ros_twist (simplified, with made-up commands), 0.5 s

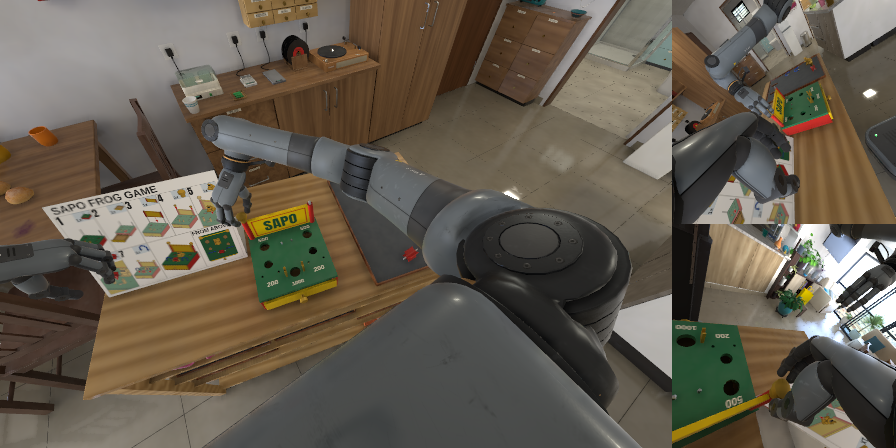R 611 -44 1055, 1 1 -100, -47 88 1, 33, tips 17 22 123, 26 71 124, 6 72 125, -13 40 66. L 514 256 1158, -2 0 -100, -17 98 0, 35, tips 17 -21 123, 26 -72 125, 6 -73 124, -15 -73 121. Base. Head -33 54. Camera 111 -40 1597, 49 -32 -81, -55 -84 0

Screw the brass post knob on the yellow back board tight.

right_twist: {linear: {x: 0.001, y: -0.002, z: -0.002}, angular: {x: 0.00, y: 0.00, z: -0.06}}
right_gripper: {position: 0.024}
right_thumb: {thumb_x: 0.000, thumb_y: 0.003, thumb_z: 0.000}
right_index: {index_x: 0.000, index_y: -0.010, index_z: 0.000}
right_middle: {middle_x: 0.000, middle_y: -0.018, middle_z: 0.000}
right_ring: {ring_x: 0.000, ring_y: 0.000, ring_z: 0.000}
left_twist: {linear: {x: 0.000, y: 0.000, z: 0.000}, angular: {x: 0.00, y: 0.00, z: 0.00}}
left_gripper: {position: 0.035}
left_thumb: {thumb_x: 0.000, thumb_y: 0.000, thumb_z: 0.000}
left_index: {index_x: 0.000, index_y: 0.000, index_z: 0.000}
left_middle: {middle_x: 0.000, middle_y: 0.000, middle_z: 0.000}
left_ring: {ring_x: 0.000, ring_y: 0.000, ring_z: 0.000}
cmd_vel: {linear: {x: 0.000, y: 0.000}, angular: {z: 0.000}}
head: {pan: 0.00, tilt: 0.00}
